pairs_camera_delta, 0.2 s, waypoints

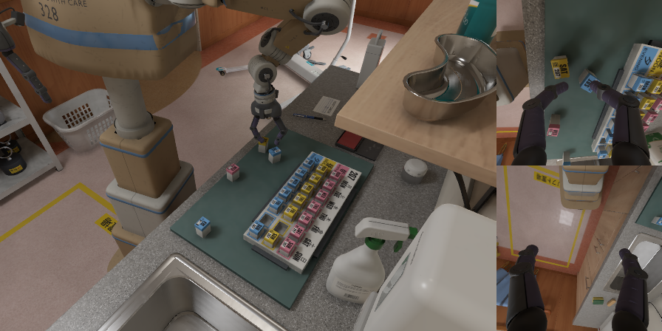R -495 -163 682, -1 71 70, 94 26 -25, 126, tips 0 -74 146, 0 74 147. L 67 -81 1004, 12 75 66, 92 16 -36, 34, tips 0 25 146, 0 -25 146. Base. Camera 1640, 1 -71 -70

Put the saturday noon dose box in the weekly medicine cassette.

R: position x=+0 y=-1 z=+1 rotation rx=-0.1 ry=-0.1 rz=+0.0 | L: position x=-14 y=-19 z=+23 rotation rx=+0.1 ry=-1.3 rz=-0.8 grip=+1 thumb thumb_x=+0 thumb_y=+0 thumb_z=+0 index index_x=+0 index_y=+1 index_z=+0 | base forward=+0 left=+0 turn_left=+0.0
